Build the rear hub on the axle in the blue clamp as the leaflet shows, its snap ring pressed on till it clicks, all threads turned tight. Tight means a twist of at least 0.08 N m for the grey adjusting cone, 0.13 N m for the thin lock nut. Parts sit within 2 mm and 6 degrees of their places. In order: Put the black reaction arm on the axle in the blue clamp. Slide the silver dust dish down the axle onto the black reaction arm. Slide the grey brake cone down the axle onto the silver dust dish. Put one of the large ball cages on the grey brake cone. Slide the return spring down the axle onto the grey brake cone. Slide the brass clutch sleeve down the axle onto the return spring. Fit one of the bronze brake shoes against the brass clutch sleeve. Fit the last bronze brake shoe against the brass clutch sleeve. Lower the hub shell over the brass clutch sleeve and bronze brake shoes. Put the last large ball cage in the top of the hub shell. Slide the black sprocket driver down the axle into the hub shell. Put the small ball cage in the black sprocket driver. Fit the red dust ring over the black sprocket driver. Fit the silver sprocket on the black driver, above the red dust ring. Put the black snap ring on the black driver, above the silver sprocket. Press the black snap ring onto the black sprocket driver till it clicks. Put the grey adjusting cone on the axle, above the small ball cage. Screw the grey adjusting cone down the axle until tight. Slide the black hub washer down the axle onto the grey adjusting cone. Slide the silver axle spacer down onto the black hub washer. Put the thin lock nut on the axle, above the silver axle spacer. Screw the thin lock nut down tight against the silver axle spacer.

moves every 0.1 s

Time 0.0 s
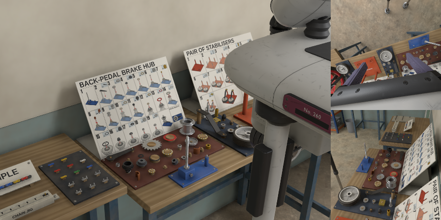C528 R595651605500600500416500446110e649624541

R500500500500500500460
R495503500500502500460
R486507499499504499460
R473514498498508499500
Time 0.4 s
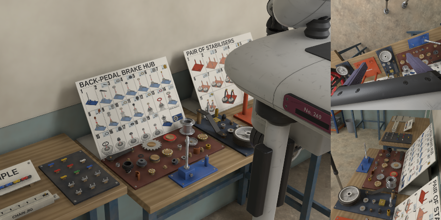C528 R592652605500600500415500448110e649623542

R461521498497511498500
R454525498496514498460
R451526498496515499460e478492528
R451526498496515499500e476493528
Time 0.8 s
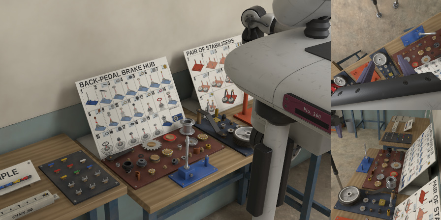C528 R572663604502600493406500467057e642621552

R451526498496514499500e473494529
R450526498496514499500e472499530
R451526498496515500500
R451526497496515500500
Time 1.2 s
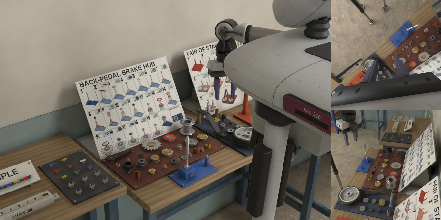C528 R552674603502599487401500488044e630620565

R451526498496515500500
R450526498497515500500
R451526498497515501500
R451526498496515501500e466509523
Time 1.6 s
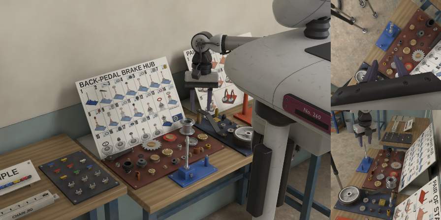C528 R531685603498598481400500509044e616623577

R451526498496515501500
R451526498496514501500
R451526498496514502500
R451526499497515502500
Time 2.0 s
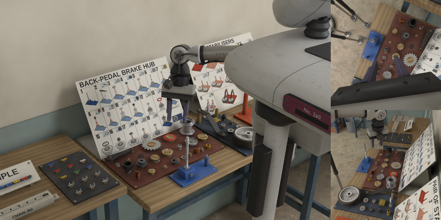C528 R511696602493597475405500530044e601628586

R451526499497515502500
R451526498497515503500
R450526498497515503500
R450526499497515503500
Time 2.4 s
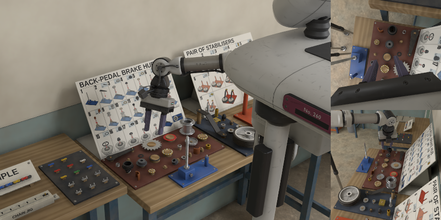C528 R493706601486595473412500547044e586636591

R451526498497515503500e465516506
R451526498497515503500
R451526499497514504500
R451526499497514504500
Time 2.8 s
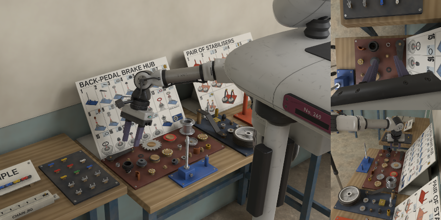C528 R470718601475593472425500566044e570644593

R452526499498515504500
R458521499498513504500
R469516499499509503500
R482509500500506502500
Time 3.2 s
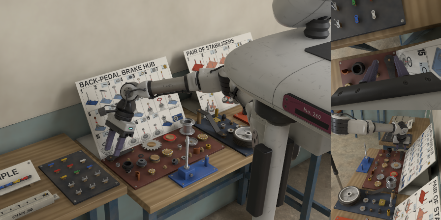C528 R454726600468591473437500578044e558651593

R492504501
hold
hold
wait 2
R500506502
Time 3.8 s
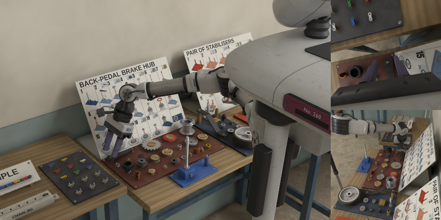C528 R453727600467591474438499579044e557652593

R500513503499499501500
R499515502
R499511500
R500505500
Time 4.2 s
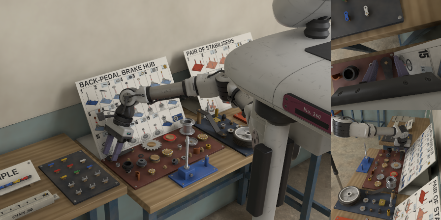C528 R453731601466590473438500578044e556656592

hold
hold
R500500500500500500481
hold
hold
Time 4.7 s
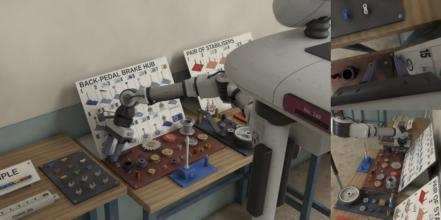C528 R453732601466590473438500578044e556656592

hold
hold
hold
R500498500500500500492
R500490500
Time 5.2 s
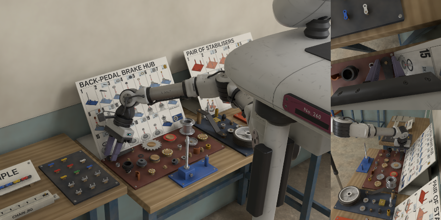C528 R453732601466590473438500578033e556656592

R502481499
R514473494
R528469488
R539470484
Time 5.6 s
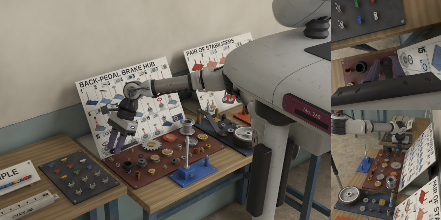C528 R458722599466590474438499578033e563649593

R543473482
R545476480499500499500e545475497
R545476480e544475494
R545475480e545477491
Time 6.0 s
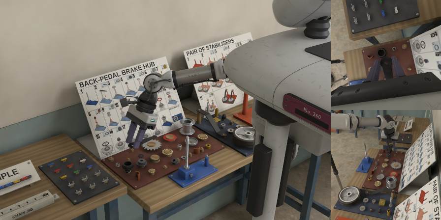C528 R476712591466590474438499578033e582638592

R545474481e546479488
R545475481499500500500e546480485
R544475481
R544475480
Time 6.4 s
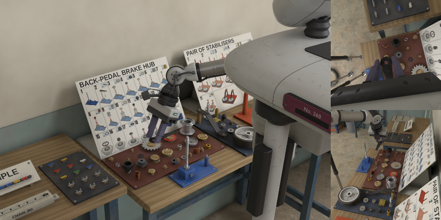C528 R494701583466590474438499578033e602630586

R542476481
R534481485
R524487490
R512493494
